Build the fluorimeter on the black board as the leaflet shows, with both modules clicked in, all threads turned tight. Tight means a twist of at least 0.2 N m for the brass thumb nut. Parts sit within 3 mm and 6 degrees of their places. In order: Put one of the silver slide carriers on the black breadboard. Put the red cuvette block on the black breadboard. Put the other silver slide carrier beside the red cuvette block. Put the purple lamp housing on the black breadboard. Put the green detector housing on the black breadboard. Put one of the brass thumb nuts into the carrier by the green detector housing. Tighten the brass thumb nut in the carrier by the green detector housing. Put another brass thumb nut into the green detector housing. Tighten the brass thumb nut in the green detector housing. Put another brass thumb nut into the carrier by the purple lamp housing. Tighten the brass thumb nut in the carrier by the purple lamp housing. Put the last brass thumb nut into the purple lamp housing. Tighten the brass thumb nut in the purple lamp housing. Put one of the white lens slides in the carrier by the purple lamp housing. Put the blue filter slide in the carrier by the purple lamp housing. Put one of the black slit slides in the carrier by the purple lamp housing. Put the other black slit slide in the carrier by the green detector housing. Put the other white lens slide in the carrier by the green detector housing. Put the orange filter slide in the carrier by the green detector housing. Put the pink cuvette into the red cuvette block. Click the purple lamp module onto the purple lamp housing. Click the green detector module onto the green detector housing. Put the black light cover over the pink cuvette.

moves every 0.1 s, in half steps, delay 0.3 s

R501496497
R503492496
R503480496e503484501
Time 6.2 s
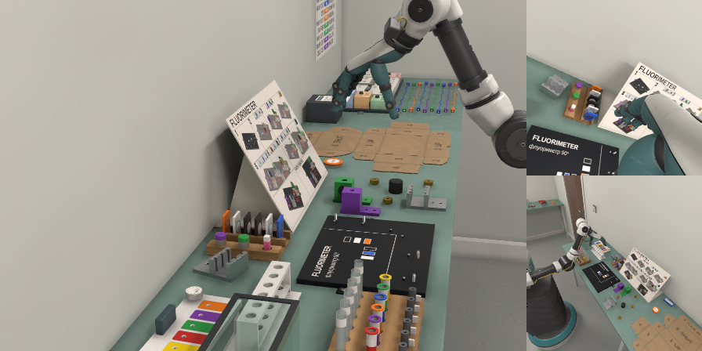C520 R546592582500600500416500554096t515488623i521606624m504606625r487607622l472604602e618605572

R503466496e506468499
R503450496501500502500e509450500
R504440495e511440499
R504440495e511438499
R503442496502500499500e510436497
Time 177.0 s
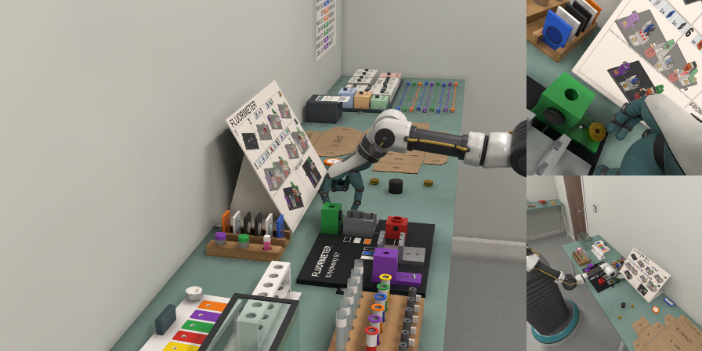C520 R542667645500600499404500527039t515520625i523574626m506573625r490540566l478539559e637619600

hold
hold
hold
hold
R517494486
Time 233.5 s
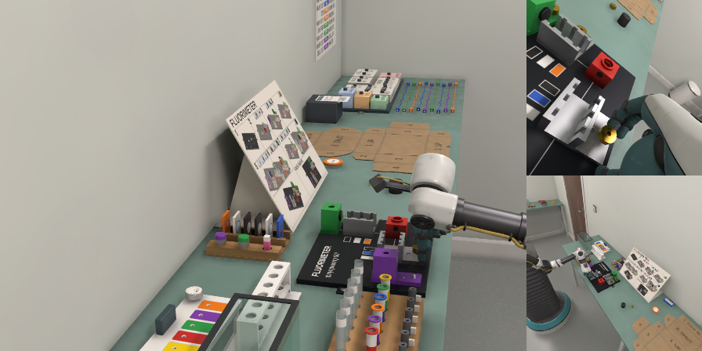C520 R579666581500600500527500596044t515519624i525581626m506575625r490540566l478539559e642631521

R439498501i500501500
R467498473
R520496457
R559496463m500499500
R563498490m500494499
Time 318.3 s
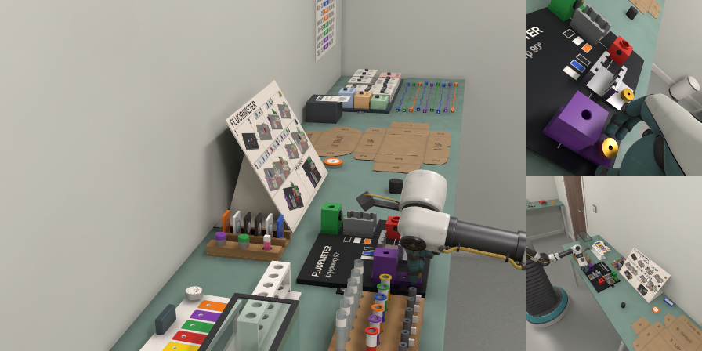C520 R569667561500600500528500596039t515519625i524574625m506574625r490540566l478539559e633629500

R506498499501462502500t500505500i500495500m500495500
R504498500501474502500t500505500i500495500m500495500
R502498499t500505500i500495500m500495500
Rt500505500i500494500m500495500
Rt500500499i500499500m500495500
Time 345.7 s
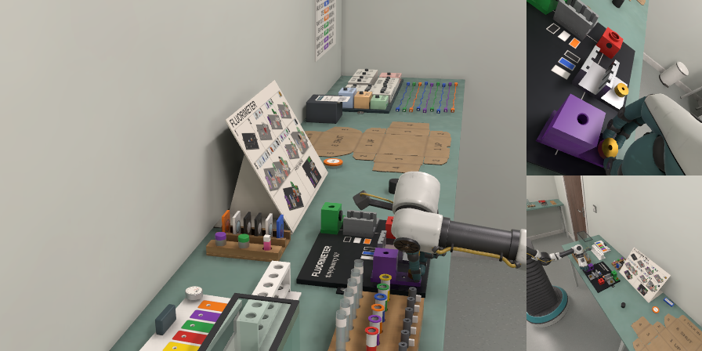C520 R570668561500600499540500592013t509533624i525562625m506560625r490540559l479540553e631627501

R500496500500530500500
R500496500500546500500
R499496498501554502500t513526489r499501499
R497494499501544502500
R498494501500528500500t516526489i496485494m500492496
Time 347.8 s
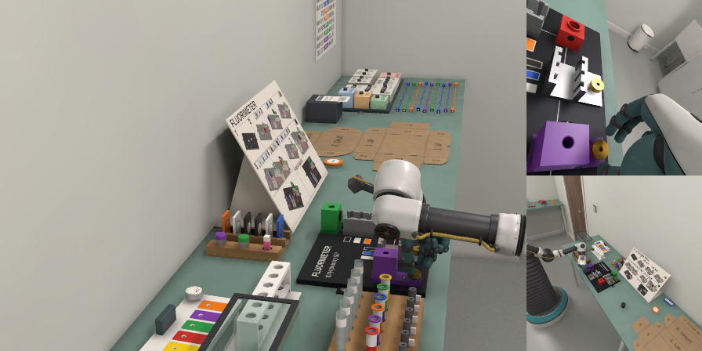C520 R570664560500600499569500572032t514523624i524570625m506570625r490540562l479539557e623621503

Rt500479502i496523502m499478478r500500501
Rt500470500i495529499m499478463r500500502
Rt500473497i496523496m499485460l501500501
Rm501495473
Ri496505498m501499489
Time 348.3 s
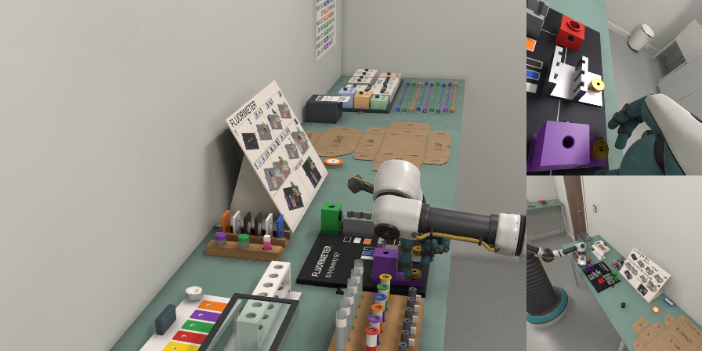C520 R570664560500600499569500572047t515509626i522588628m506553610r490540564l478539559e623621503

Rm501500496
hold
hold
hold
R502470499t500507501i499494501
R498444501501498502500t500517502i499483502
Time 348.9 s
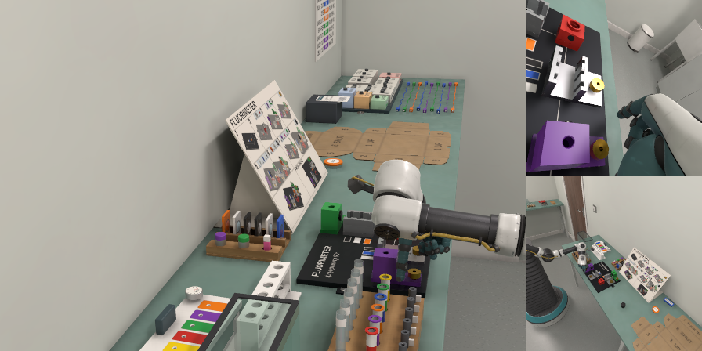C520 R570664560501600499569500572072t515488623i516605624m506544575r490540566l479539559e623621503

R481422506501490502500t500516501i500484501
R461422512501484502500t500513500i500487500
R444444519502478499500t500511500i500489500
R445472521502478499500t500508500i500492500m500500499
R464494513500484500500t502528496i503473496m500500497r500501498l500500498
R484496504501492502500t501506500i501493500m500500499r500501500l500501500
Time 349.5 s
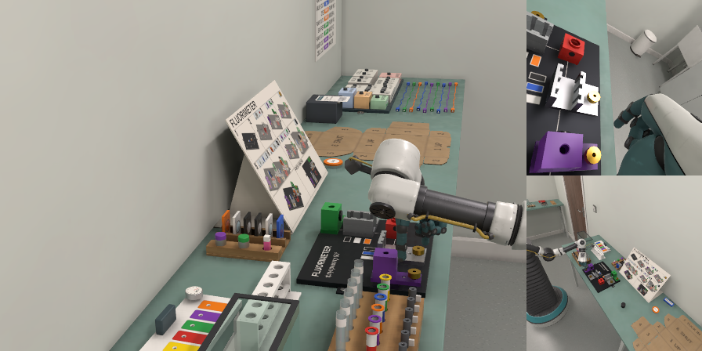C520 R567653562500600499566501576045t515505624i515587625m506544575r490540566l479539559e620618504

Rt500496500i500506500m500500501r500500501l500500501
Ri498513501l500500501
hold
hold
B501495503
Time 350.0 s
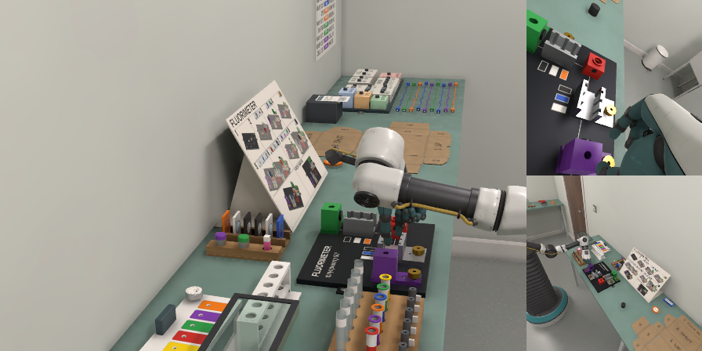C520 R559650565500600500557500582023t516520624i516573625m506544573r490540566l479539559e615613506

B504486508
B507475514
B511465519
B513457524
B516449529
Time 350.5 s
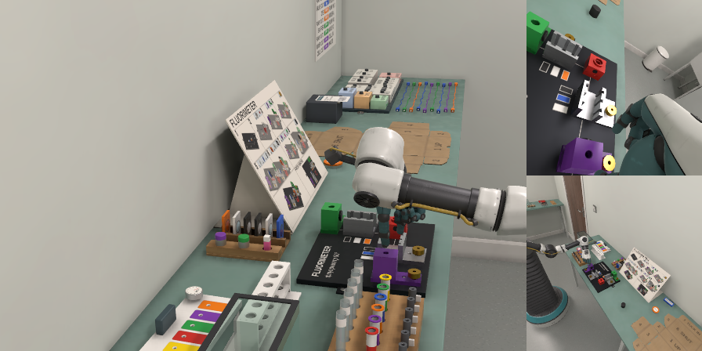C520 R558649565500600500556500583033t515514624i515579625m506544574r490540566l479539560e615613507

B518443532
B520437535
B521435537
B521434537
B522432538
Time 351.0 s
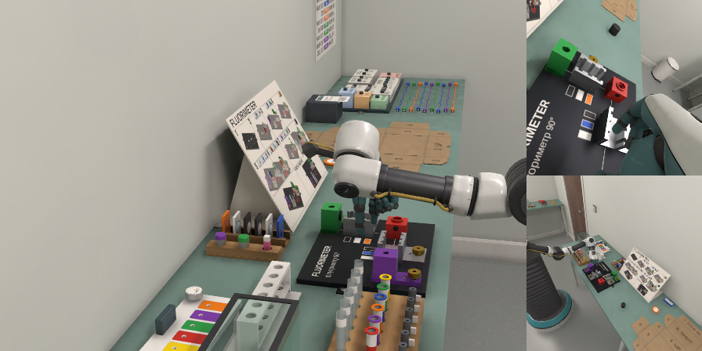C520 R547650580500600500549500587033t515514624i515579625m506544574r490540566l479539560e608613526

B521434537
B520437536
B519441533
B517446530
B515452526
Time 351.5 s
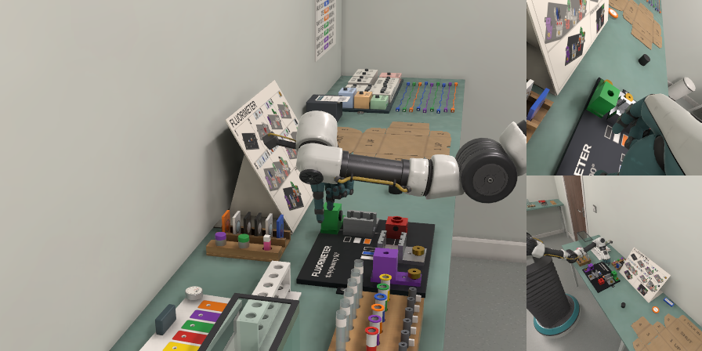C520 R527650599500600500537500593033t515514624i515579625m506544574r490540566l479539560e595613554

B511462522
B509471517
B506480512
B503489505
R504496498
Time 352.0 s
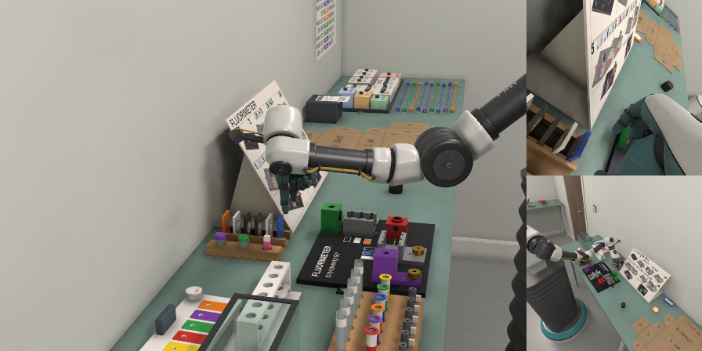C520 R510650612500600500527500596033t515514624i515579625m506544574r490540566l479539560e582613573

hold
hold
hold
hold
hold
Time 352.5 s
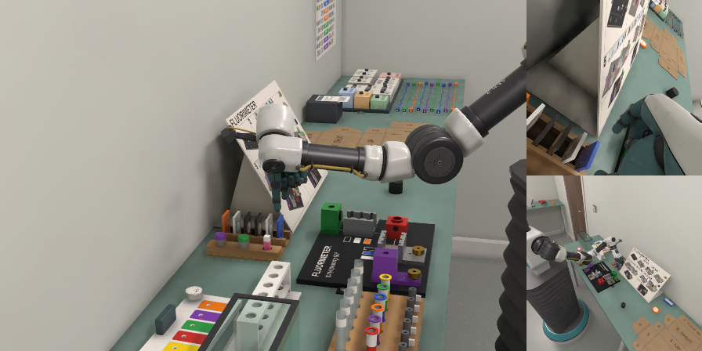C520 R507649613500600500525500597033t515514624i515579625m506544574r490540566l479539560e580613577

hold
hold
hold
hold
R489496501
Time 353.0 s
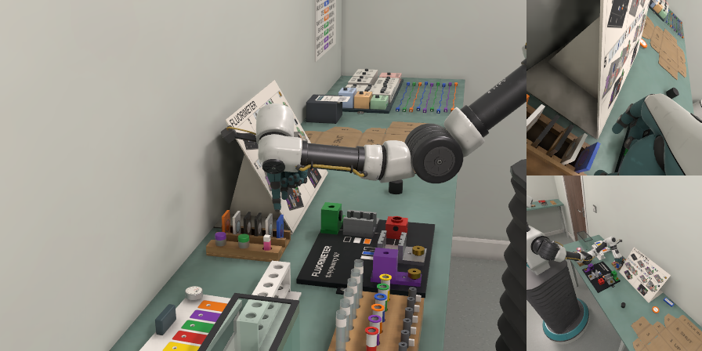C520 R507650614500600500525500597033t515514624i515579625m506544574r490540566l479539560e579613578

R476496506500502500500
R465494510500504500500
R466496509
R478496505
R491496500
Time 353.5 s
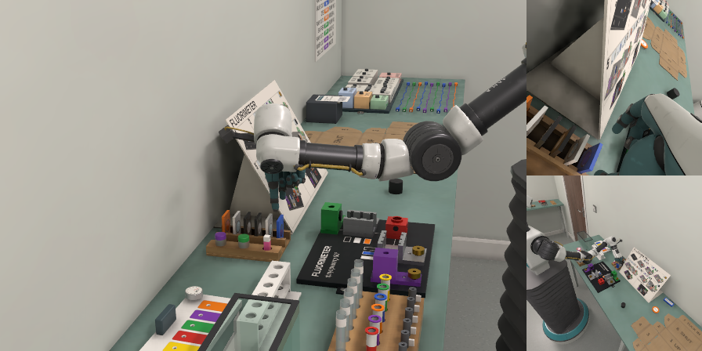C520 R505650614500600500525500597033t515514624i515579625m506544574r490540566l479539560e578611578

hold
hold
hold
hold
hold
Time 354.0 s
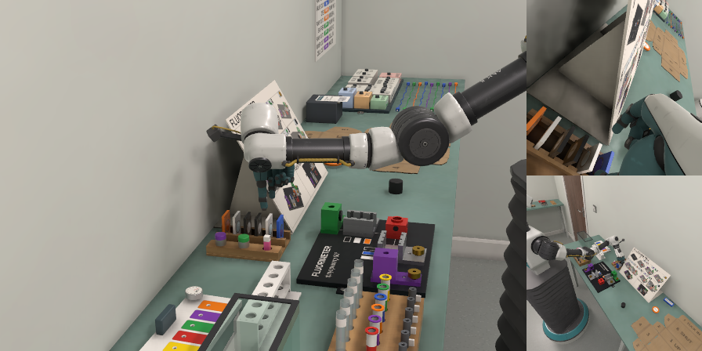C520 R500650616500600500527500596033t515514624i515579625m506544574r490540566l479539560e573604578

R501496497
hold
hold
R502496499
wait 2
R504520498
R504546498
R506558499
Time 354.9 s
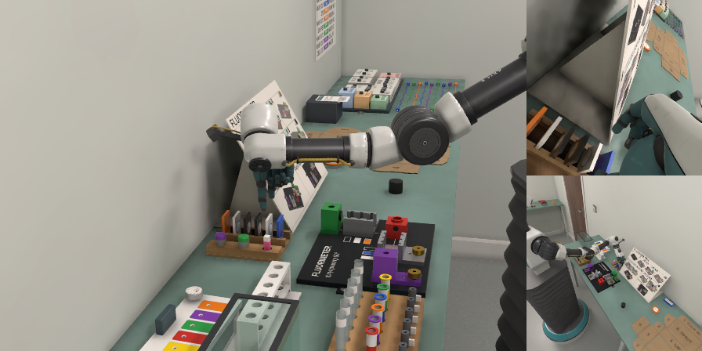C520 R499650616500600500527500596033t515514624i515579625m506544574r490540566l479539560e572604578

R504546498
R502526499
hold
hold
hold
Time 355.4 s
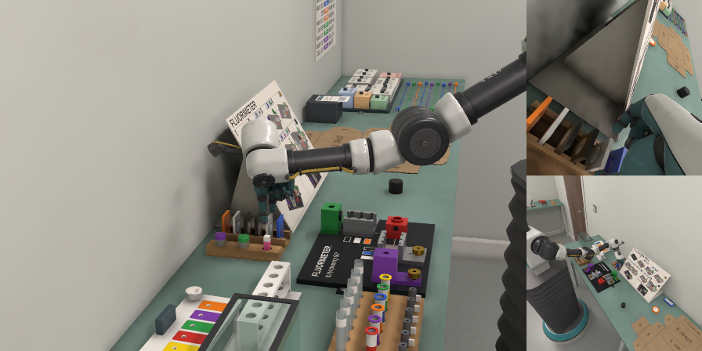C520 R500659616500600500527500596033t515514624i515579625m506544574r490540566l479539560e573604578

hold
R504496498
Rt500506500i500495500
R504498498
Ri500495500
Rt499504500i500496500
Ri500496500
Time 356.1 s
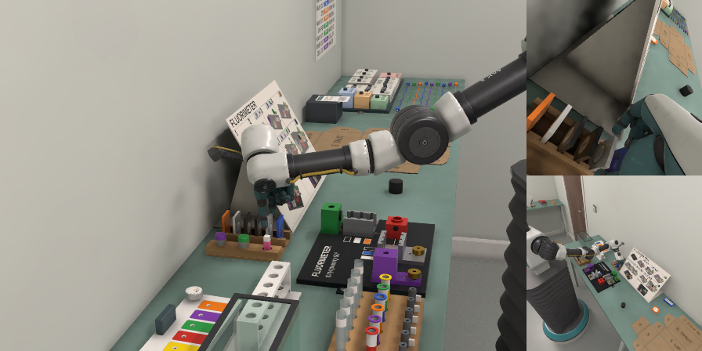C520 R500660616500600500527500596029t515517624i515577625m506544574r490540566l479539560e572604578

Rt500499500i500496500
Rt500501500i500499500
Rt501506499i501496499m500500499r500500499l500500499
Rt501512498i501492498m500500497r500500497l501500497
Rt501512498i501490498
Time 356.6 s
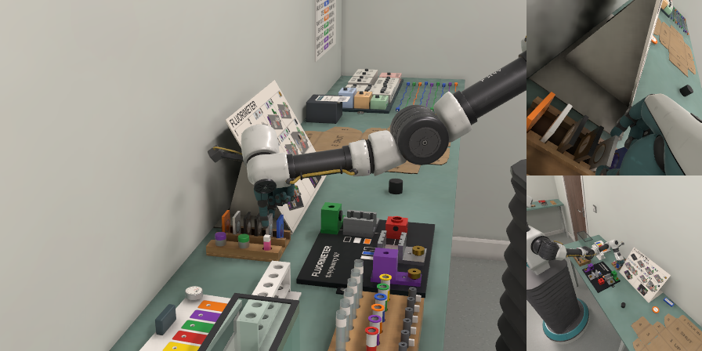C520 R500661616500600500527500596024t515519624i515572625m506544574r490540566l479539560e572604578

R504494498m500500497r500500497l501501497
R504488498t501511498i501490498m500500497r500500497
R504474498m500500497r500500497l500500498
R502456499m500500497r500500497l500500498
R504436498
